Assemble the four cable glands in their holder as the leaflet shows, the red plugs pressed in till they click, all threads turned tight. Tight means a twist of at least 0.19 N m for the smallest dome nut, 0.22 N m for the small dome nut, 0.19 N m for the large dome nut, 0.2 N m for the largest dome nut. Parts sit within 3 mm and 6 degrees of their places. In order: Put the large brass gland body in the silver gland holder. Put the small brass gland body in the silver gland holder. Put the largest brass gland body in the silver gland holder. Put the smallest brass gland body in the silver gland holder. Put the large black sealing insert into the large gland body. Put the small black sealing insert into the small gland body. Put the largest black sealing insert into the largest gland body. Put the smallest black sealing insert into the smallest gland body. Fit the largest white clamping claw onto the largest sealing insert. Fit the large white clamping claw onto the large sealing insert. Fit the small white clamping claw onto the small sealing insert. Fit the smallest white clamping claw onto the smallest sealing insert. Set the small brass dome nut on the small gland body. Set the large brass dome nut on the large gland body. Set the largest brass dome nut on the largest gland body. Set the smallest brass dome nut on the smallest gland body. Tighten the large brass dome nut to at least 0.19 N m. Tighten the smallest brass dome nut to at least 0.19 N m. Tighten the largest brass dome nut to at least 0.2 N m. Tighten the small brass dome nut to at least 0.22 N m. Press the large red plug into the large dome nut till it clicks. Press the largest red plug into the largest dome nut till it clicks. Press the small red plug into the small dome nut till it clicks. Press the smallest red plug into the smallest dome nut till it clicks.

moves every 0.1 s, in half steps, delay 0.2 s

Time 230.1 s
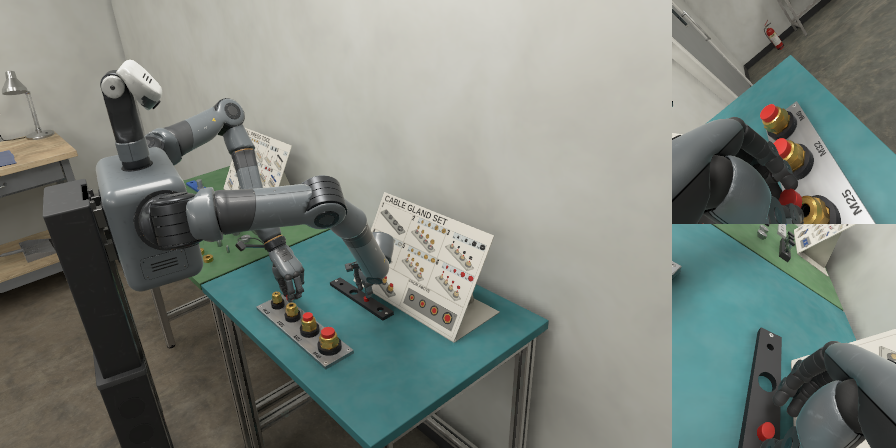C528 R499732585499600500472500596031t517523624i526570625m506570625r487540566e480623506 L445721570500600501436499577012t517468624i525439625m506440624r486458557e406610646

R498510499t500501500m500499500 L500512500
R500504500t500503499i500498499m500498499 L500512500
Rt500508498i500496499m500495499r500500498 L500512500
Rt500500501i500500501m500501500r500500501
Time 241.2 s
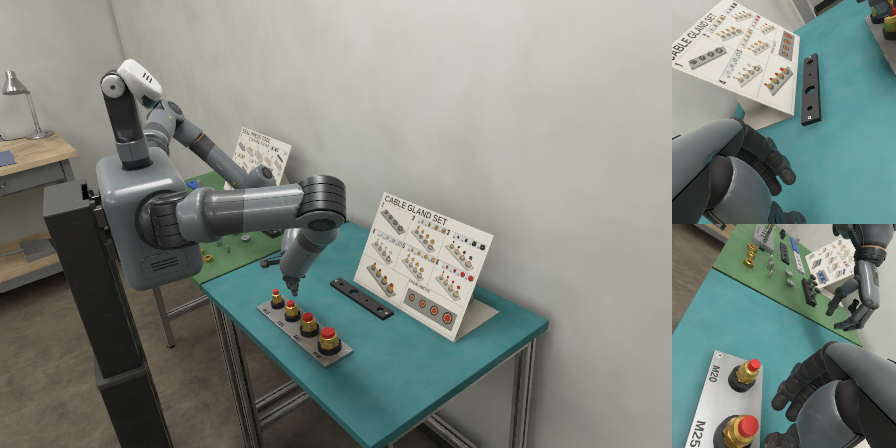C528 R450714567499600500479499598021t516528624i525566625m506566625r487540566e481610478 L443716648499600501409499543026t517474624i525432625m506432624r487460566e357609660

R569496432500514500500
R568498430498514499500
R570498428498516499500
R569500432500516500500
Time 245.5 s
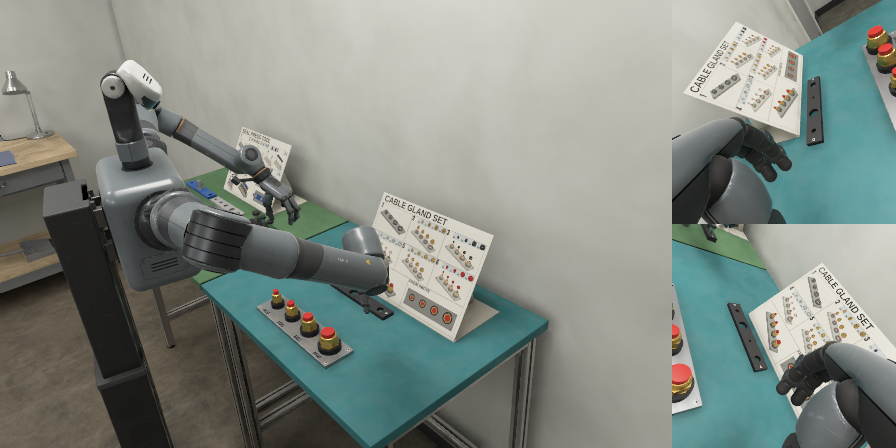C528 R501685509499600500525500597060t516508624i527585625m506585625r487540567e444598429 L436696644499600501409499542060t517492624i527415625m506415624r487460566e342601655

hold
hold
hold
hold
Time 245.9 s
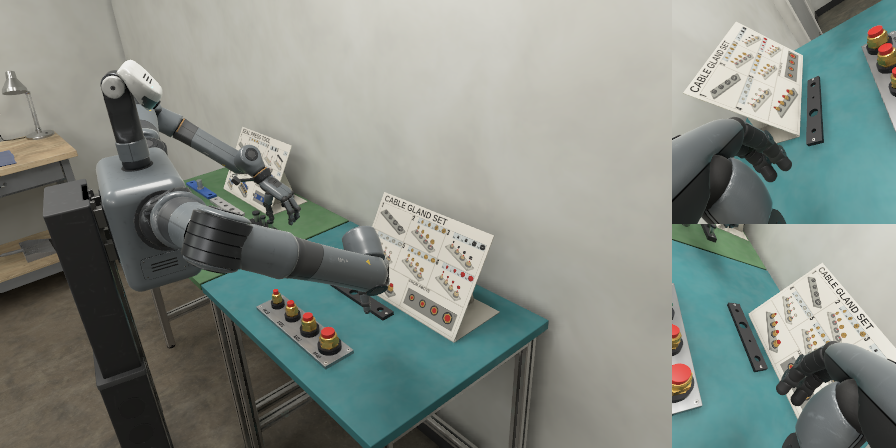C528 R501685509499600500525500597060t516508624i527585625m506585625r487540567e444598429 L436696644499600501409499542060t517492624i527415625m506415624r487460566e342601655

done
